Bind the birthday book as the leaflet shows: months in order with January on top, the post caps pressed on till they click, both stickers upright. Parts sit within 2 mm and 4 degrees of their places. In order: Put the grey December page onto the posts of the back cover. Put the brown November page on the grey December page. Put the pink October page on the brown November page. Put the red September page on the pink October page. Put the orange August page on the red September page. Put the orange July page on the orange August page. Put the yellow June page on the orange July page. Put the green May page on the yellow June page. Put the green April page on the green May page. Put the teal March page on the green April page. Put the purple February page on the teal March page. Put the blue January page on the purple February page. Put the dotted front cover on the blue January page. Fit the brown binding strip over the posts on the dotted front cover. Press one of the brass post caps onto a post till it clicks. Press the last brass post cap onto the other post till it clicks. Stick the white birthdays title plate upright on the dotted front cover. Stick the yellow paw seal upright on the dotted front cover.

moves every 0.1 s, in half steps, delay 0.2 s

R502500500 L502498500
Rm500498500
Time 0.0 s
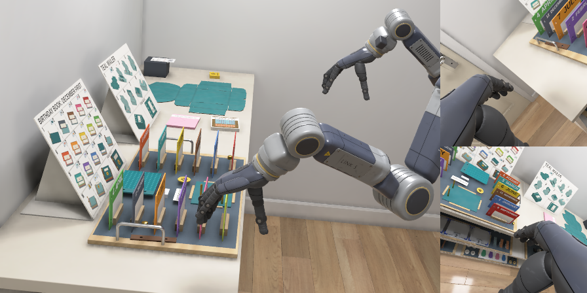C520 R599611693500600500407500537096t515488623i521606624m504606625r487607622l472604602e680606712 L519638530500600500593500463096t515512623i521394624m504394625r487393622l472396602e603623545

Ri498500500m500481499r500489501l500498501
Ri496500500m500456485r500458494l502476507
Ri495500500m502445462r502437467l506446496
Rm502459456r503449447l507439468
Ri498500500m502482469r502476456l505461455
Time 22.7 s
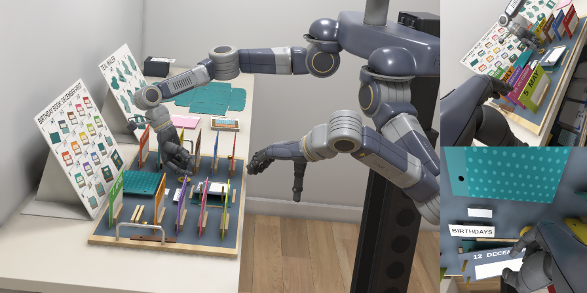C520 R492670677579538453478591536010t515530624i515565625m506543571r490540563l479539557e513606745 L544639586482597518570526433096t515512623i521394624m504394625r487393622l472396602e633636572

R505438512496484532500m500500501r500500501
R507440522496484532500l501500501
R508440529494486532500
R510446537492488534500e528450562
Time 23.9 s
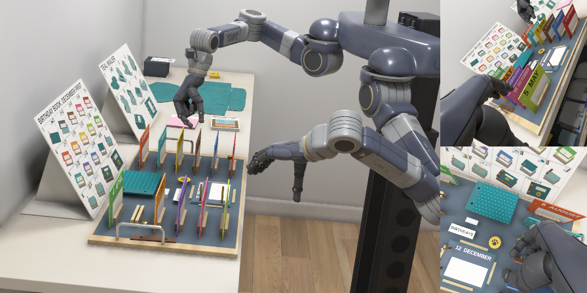C520 R494642701541583461414549513010t515529625i515565625m506543574r490540566l479539560e536584787 L544639585482597518570526433096t515512623i521394624m504394625r487393622l472396602e633636571

R512530571490500533500e607544558
R512538563492500536500e604554544
R511544551496498536500
R510544535498498532500
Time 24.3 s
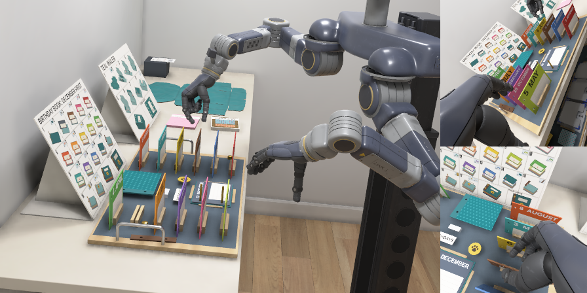C520 R496648719516588454403522508010t515529625i515565625m506543574r490540566l479539560e564595804 L544639586482597518570526433096t515512623i521394624m504394625r487393622l472396602e633637571

R509540519499500524500
R506522506499500514500
hold
hold
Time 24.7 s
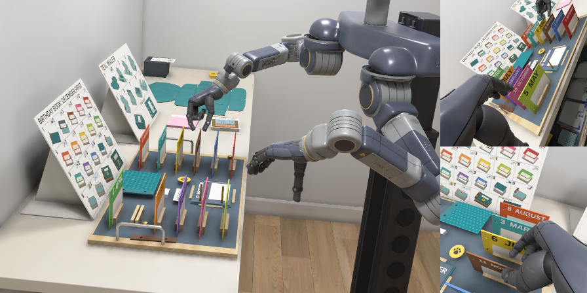C520 R497656725499588453400502507010t515529625i515565625m506543574r490540566l479539560e576605807 L544639586482597518570526433096t515512623i521394624m504394625r487393622l472396602e633636571

hold
hold
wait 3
R504512500t500506500i500496500
R506522500
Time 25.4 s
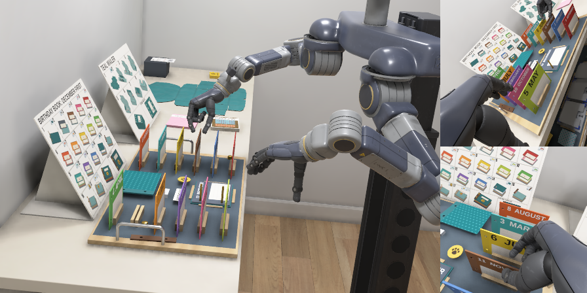C520 R497657725497588453400500506010t515529625i515565625m506543574r490540566l479539560e577606807 L544639586482597518570526433096t515512623i521394624m504394625r487393622l472396602e633636571

R506520500t500506499i500495500
R504514502t500506499i500495500
R502508502t500505500i501495500
R502504500i501495500
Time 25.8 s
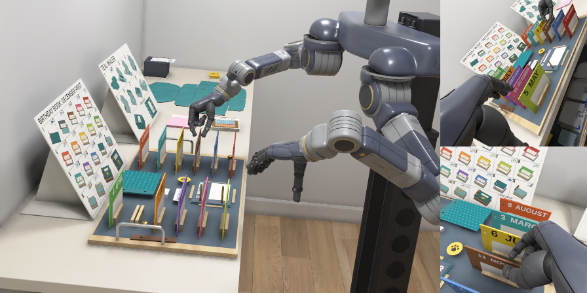C520 R497660725497588453400500506002t515535625i515561625m506543574r490540566l479539560e578609806 L544639586482597518570526433096t515512623i521394624m504394625r487393622l472396602e633636571

Rt500503500i501495500
Rt500504500i500495500
Rt500505498i500495498
R502496500t501515494i502486494m500500498r500500497l500500498
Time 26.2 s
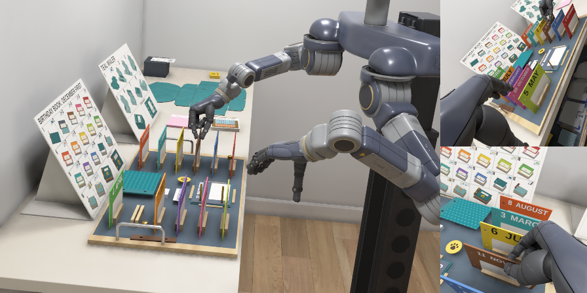C520 R497662725497588453400500506000t515539625i516556626m506543574r490540566l479539560e579610806 L544639586482597518570526433096t515512623i521394624m504394625r487393622l472396602e633636571

R502478500t503525489i505478489m500500497e494474504
R500458500500500498500t503527487i505475487m500500497r500500497l501500497e488458505
R496444496499500488500t503526488m500500497r500500497l501501497
R492438492497498476500m500500497r500500497
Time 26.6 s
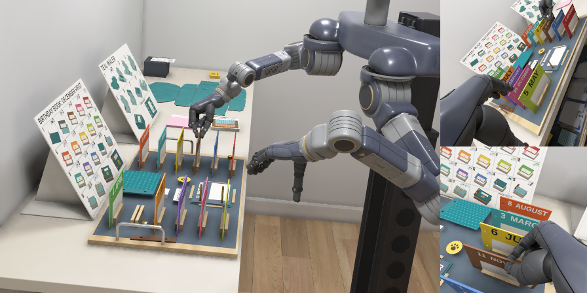C520 R497658725497588453400500507000t515542624i516554625m506544572r490540564l479539558e577605807 L544639586482597518570526433096t515512623i521394624m504394625r487393622l472396602e633636571

R487440483496498468500m500500497r500500497l500500498
R482444473496500466500m500500497r500500497l500500498
R482452465496502466500
R486460463498502464500t504525488m500500497r500501497l500501498e424460468
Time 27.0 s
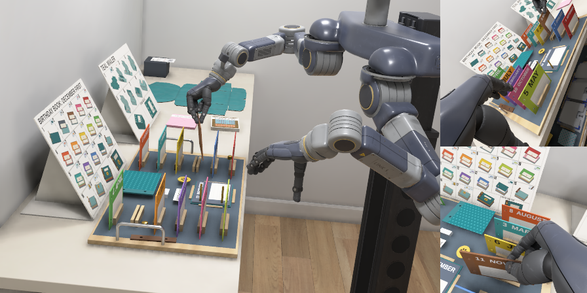C520 R496647723511587452402516506000t514542624i517553625m506544569r490540561l479540555e569594806 L544639586482597518570526433096t515512623i521394624m504394625r487393622l472396602e633636571

R488468459498502464500
R491476455500502466500m500500497l500501498
R495488454502504466500
R497496454502506466500m500501498r500501499l500501499
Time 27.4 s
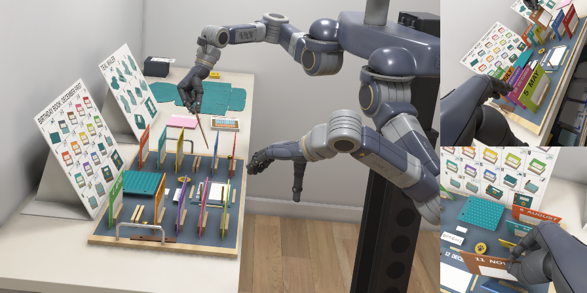C520 R493638715534580450410542507000t514542624i517553625m506544566r490541558l478541553e552586799 L544639586482597518570526433096t515512623i521394624m504394625r487393622l472396602e633636571

R501504452504506464500
R505510452506504466500e439496444
R507518452506504466500t505525488r500502499e445500445
R509522452506506466500e447510443
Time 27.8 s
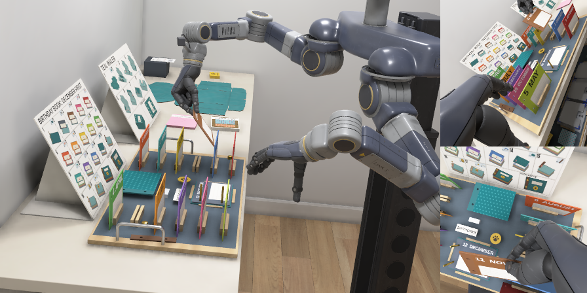C520 R493637703554568450427567512000t514542624i517554625m506545563r490541557l478542551e534584785 L544639586482597518570526433096t515512623i521394624m504394625r487393622l472396602e633637571

R511526453506508466500e451518443
R511530455508508466500e455522441
R511532457508506466500e459524440
R512534459506506466500
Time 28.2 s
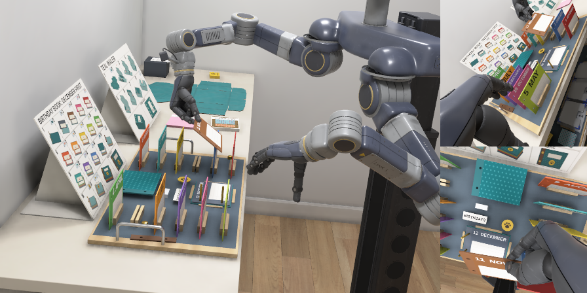C520 R495641692568554450447583519000t515542624i517554625m507545563r490543556l478542551e523587773 L544639585482597518570526433096t515512623i521394624m504394625r487393622l472396602e633636572

R512536461506508466500
R510540463506508468500
R508544466506508468500
R508548470504508466500
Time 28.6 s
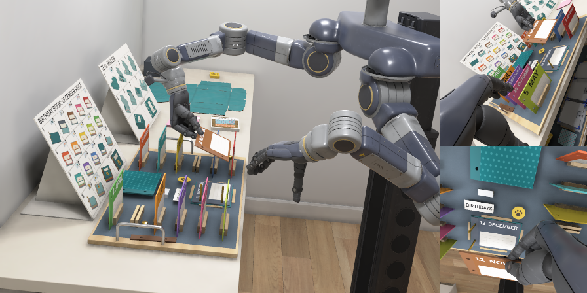C520 R498649682577538449472593526000t515542624i517554625m506545563r490543556l478542551e517595760 L544639585482597518570526433096t515512623i521394624m504394625r487393622l472396602e633636571

R507552478504506468500
R505556484504506472500e491546445
R504548492501504480500
R502534498501502488500
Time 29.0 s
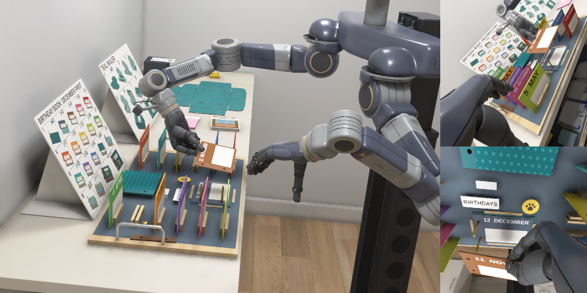C520 R499658677581522446494595530000t515542624i517554625m507545563r490543556l478542551e514604751 L544639585482597518570526433096t515512623i521394624m504394625r487393622l472396602e633637571

R502518502500502494500
hold
hold
hold
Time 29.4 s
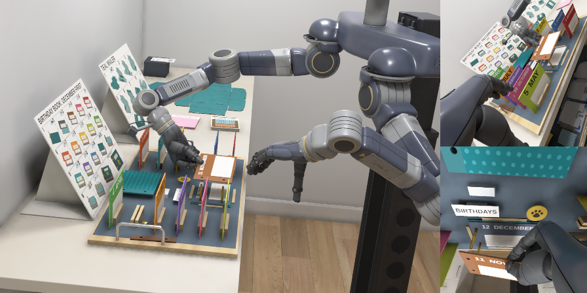C520 R499666675582513444506595530000t515542624i517554625m506545563r490543556l478542551e514610745 L544639585482597518570526433096t515512623i521394624m504394625r487393622l472396602e633637571

hold
R498510498498494502500
R494520498494490504500
R496520498
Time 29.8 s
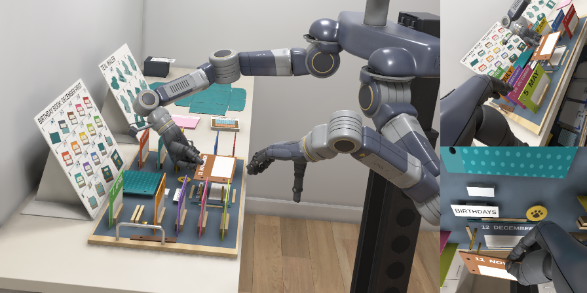C520 R499666675582513444506595530000t515542624i517554625m507545563r490543556l478542551e514610745 L544639585482597518570526433096t515512623i521394624m504394625r487393622l472396602e633637571

R498514500
R502510502502500500500
R502510502504500500500
R502512502506500500500
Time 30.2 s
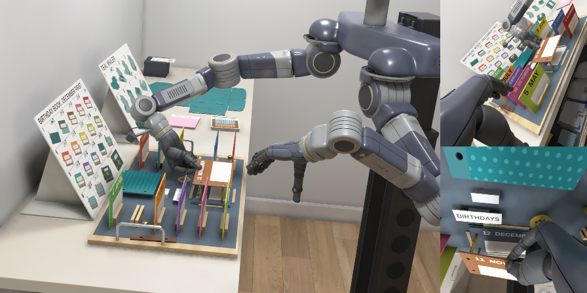C520 R498670675584513447503596528000t515542624i517554625m506545563r490543556l478542551e514613740 L544639585482597518570526433096t515512623i521394624m504394625r487393622l472396602e633637571

R502512500508500500500t506525488
hold
hold
hold
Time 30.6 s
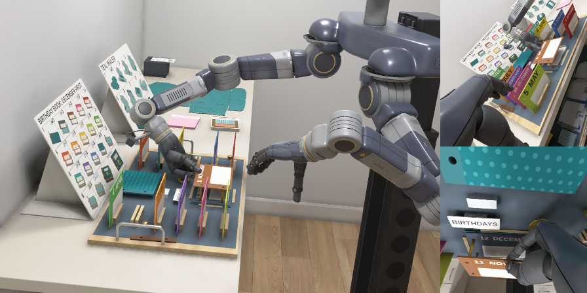C520 R498673675584515448503595532000t514542624i517554625m507545563r490543556l478542551e514613738 L544639585482597518570526433096t515512623i521394624m504394625r487393622l472396602e633637571

R502500502502500498500t503513495i502487494
R502500502506500498500t499500500i500499500
R502500502t500498500i500501500
R500498500t500497500i500502500
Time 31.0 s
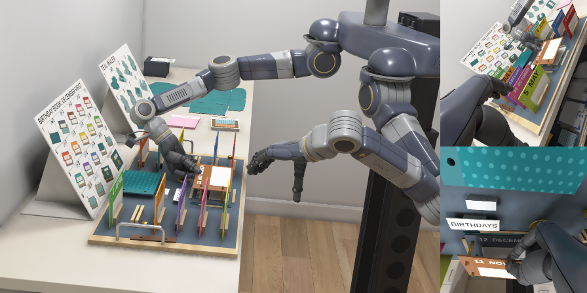C520 R498673675584515448504594534000t514542624i516554625m507545563r490543556l478542551e514613736 L544639585482597518570526433096t515512623i521394624m504394625r487393622l472396602e633637571

R496498492500500504500t501497500i500503500
R493496486500500508500t501492500i499508500m500500502r500499502l500499501
R488494505501500514500t501491500i499509499m500500504r500497503l500500503
R482492527501500520500i499506499m500499504r500499505l500499504e498470536
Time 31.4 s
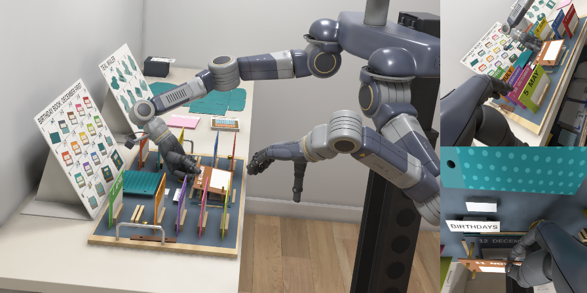C520 R497673674584517449503593536000t514539624i516557626m507545563r490543556l478542551e513613735 L544639585482597518570526433096t515512623i521394624m504394625r487393622l472396602e633637571

R481486523500500528500i499502500m500499507r500499503l501497504
R484480503500496534500r500500502l501498505
R493476480500494536500m500501504r499500504
R504474462498494536500i500499500m500500502
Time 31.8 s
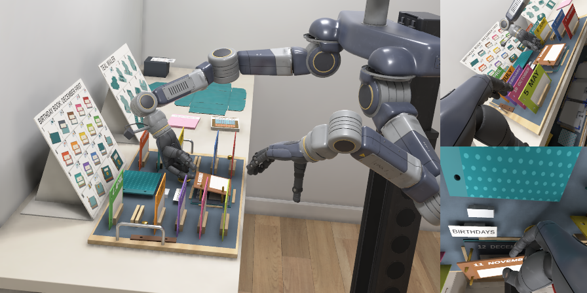C520 R493672676581530449489593536009t515530624i515565625m507544568r490541560l478540555e513607741 L544639585482597518570526433096t515512623i521394624m504394625r487393622l472396602e633636572

R511474455498494534500m500500502l500500502
R515472451498494534500r500500502e496458498
R517472449498492534500m499500502e499452490
R519472449498492534500e499460486
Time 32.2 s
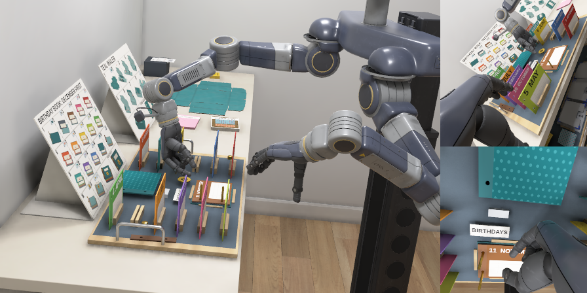C520 R493668669572550452463586534009t515530624i515565625m507544573r490541564l478539559e513599746 L544639585482597518570526433096t515512623i521394624m504394625r487393622l472396602e633636572

R519472449498494534500r500499501e499462480
R519472447496494536500e501458478
R519472449496492536500e502458470
R519474449498492534500
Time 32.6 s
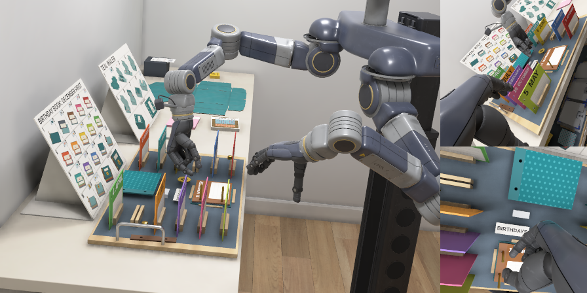C520 R496662657559567455440574530009t515530624i515565625m506543574r490541565l478539560e512589743 L544639585482597518570526433096t515512623i521394624m504394625r487393622l472396602e633636572

R517476451498492534500
R519478453496492534500
R519480453496492534500
R517484455496492534500e511466453
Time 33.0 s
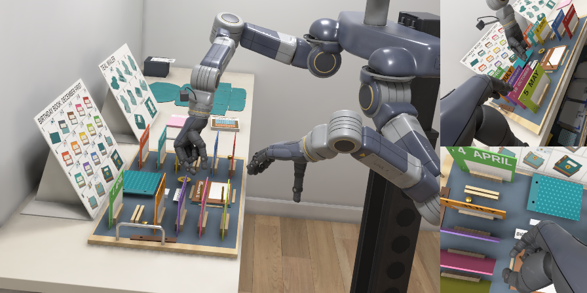C520 R499657645542580457420555524009t515530624i515565625m506543574r490540566l478539560e513580736 L544639585482597518570526433096t515512623i521394624m504394625r487393622l472396602e633636571

R517488457496492534500e513468451
R516492459496490534500e511480453
R516498461494490534500e511488451
R514502465494490534500e509498454
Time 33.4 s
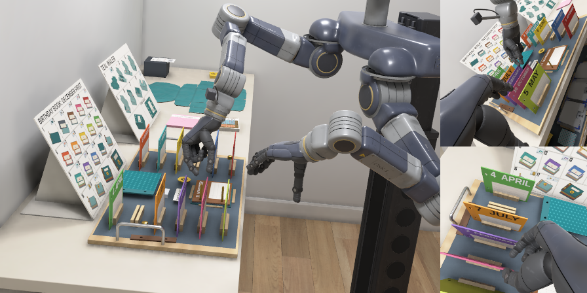C520 R502654635523587457407533517009t515530624i515565625m506543574r490540566l478539560e515573726 L544639585482597518570526433096t515512623i521394624m504394625r487393622l472396602e633637571

R514510473494490534500e502516462
R511516483494492532500e496532472
R507512490497494520500e497524482
Re498512494
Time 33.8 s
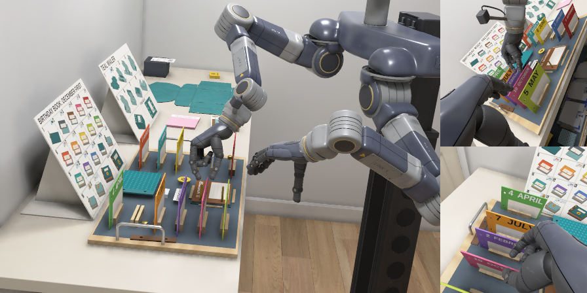C520 R504655626502589454400506508009t515530624i515565625m506543574r490540566l478539560e517574715 L544639585482597518570526433096t515512623i521394624m504394625r487393622l472396602e633636572

hold
hold
hold
hold
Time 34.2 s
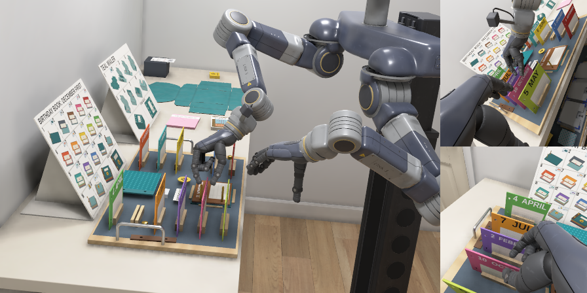C520 R504657625498589454400500506009t515530624i515565625m506543574r490540566l478539560e517576714 L544639585482597518570526433096t515512623i521394624m504394625r487393622l472396602e633636571

hold
R500498504
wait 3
R504510500t500504500i500495500
R506520498
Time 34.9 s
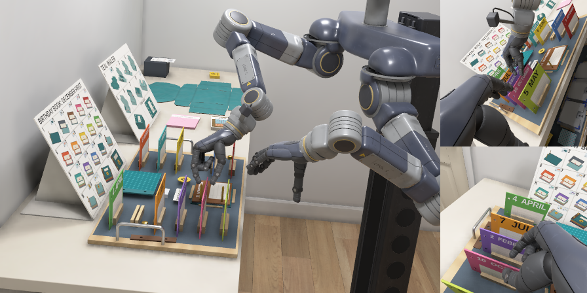C520 R504657625498589454400500506009t515530624i515565625m506543574r490540566l478539560e516576714 L544639585482597518570526433096t515512623i521394624m504394625r487393622l472396602e633636571

R504520498498502500500i500495500
R502514500t500503500i501494500
R502508502t500503500i501495500
R502504502i501494500
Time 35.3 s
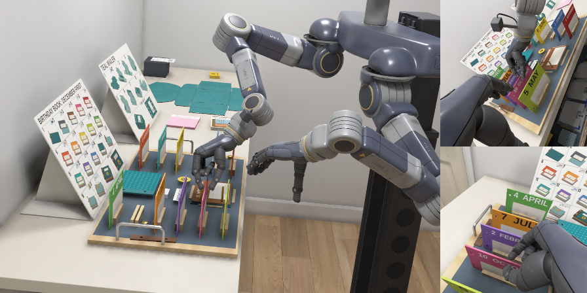C520 R505660624497588453400500507003t515534624i516559626m506544574r490540566l478539560e516579713 L544639585482597518570526433096t515512623i521394624m504394625r487393622l472396602e633636571

R502502502t500503501i501494500
Rt500503500
Rt500504500
R502494502t500505498i500494498
